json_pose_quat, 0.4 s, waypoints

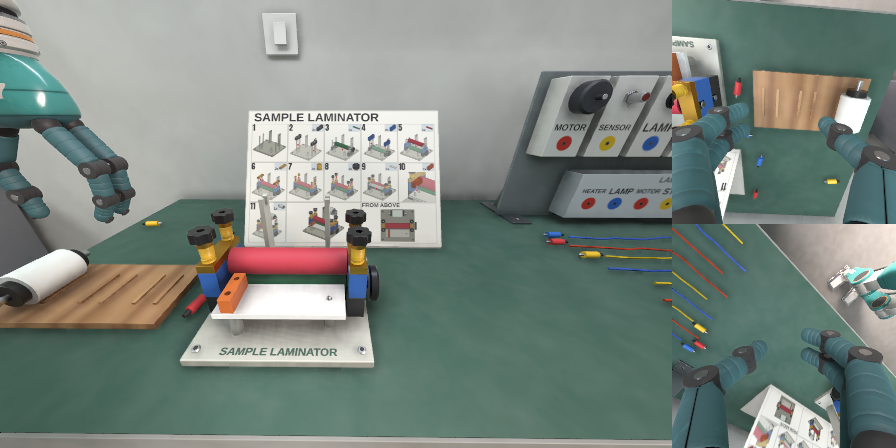R 383 -384 230, 1 1 -100, -71 70 0, 34, tips 0 -26 145, 12 25 147, -12 25 147. L 453 312 167, -1 0 -100, -1 100 0, 71, tips 0 45 146, 12 -44 147, -12 -43 146. Base. Head 0 26. Camera 200 0 266, 90 0 -44, 0 -100 0
{"right": {"position": [0.383, -0.384, 0.230], "rotation": [0.004, -0.384, 0.923, 0.002], "gripper": 0.034, "thumb": [0.000, -0.026, 0.145], "index": [0.012, 0.025, 0.147], "middle": [-0.012, 0.025, 0.147]}, "left": {"position": [0.453, 0.312, 0.167], "rotation": [0.005, 0.004, -1.000, 0.001], "gripper": 0.071, "thumb": [0.000, 0.045, 0.146], "index": [0.012, -0.044, 0.147], "middle": [-0.012, -0.043, 0.146]}, "base": [0.000, 0.000, 0.000], "head": [-0.001, 0.451]}

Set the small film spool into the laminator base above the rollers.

{"left": {"position": [0.483, 0.453, 0.091], "rotation": [0.000, -0.014, -1.000, -0.002], "gripper": 0.072, "thumb": [0.000, 0.044, 0.146], "middle": [-0.012, -0.044, 0.146]}, "head": [-0.002, 0.451]}
